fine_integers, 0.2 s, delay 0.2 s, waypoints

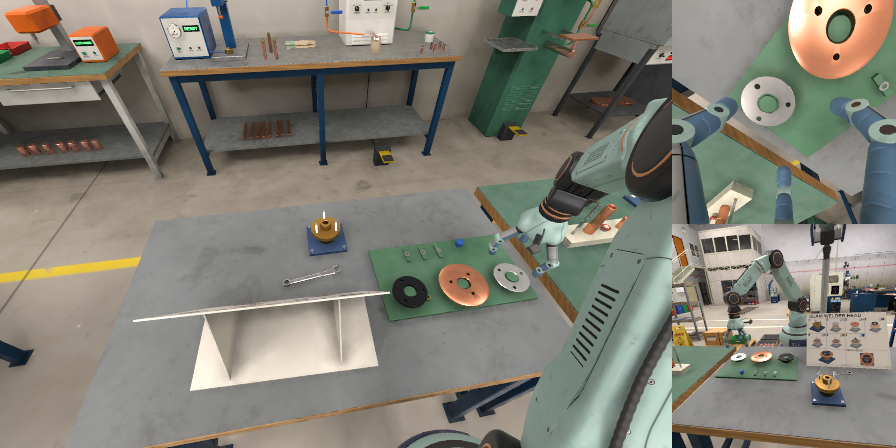R 385 -340 988, 4 -1 -100, 98 19 4, 103, tips 0 -60 147, 52 30 147, -52 30 147. Base. Camera 49 195 1551, 67 -13 -73, -18 -98 0
38492,-34038,98808,19706,23975,330,10303,0,-5964,14652,5152,2966,14694,-5150,2969,14695,0,0,0

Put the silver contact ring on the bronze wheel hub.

37404,-36277,95060,19976,24204,-36,10297,0,-5978,14650,5183,2983,14692,-5179,2985,14693,-24,7,-4
